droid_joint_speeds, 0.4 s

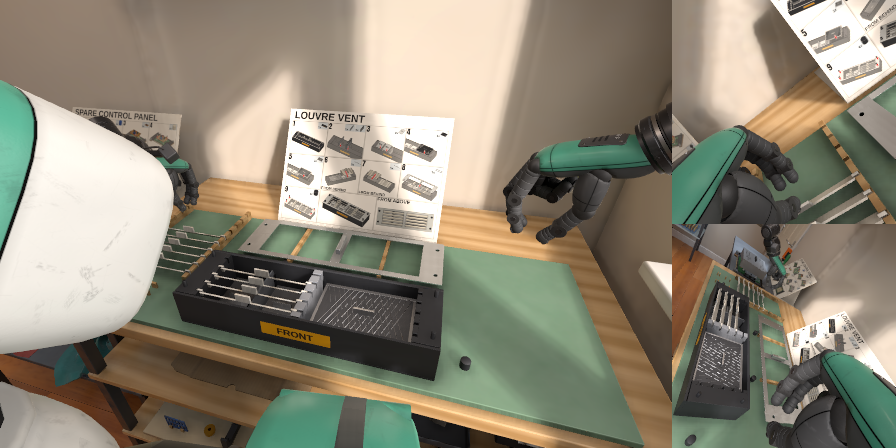R joints 108 93 -64 95 129 -88 -44, 426 -403 262, 11 15 -98, 54 82 19, 15, tips 15 32 124, 23 61 125, 6 62 125, -10 41 66, -21 39 60. L joints 119 50 -103 88 77 -54 36, 673 219 127, 10 -2 -100, -98 14 -10, 11, tips 15 -33 124, 24 -60 126, 6 -60 125, -10 -40 66, -21 -39 59. Torso joints 177. Base. Camera 24 -216 499, 84 12 -52, 14 -99 -1

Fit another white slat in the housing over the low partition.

[0.00, 0.00, 0.00, 0.00, 0.00, 0.01, -0.01, 0.84, 0.000, 0.000, 0.000, 0.000, 0.000, 0.000, 0.000, 0.000, 0.000, 0.000, 0.000, 0.000, 0.000, 0.000, 0.000, -0.20, -0.01, -0.04, -0.18, -0.03, 0.23, -0.11, 0.89, 0.000, 0.000, 0.000, 0.000, 0.000, 0.000, 0.000, 0.000, 0.000, 0.000, 0.000, 0.000, 0.000, 0.000, 0.000, 0.002, 0.000, 0.000, 0.000]
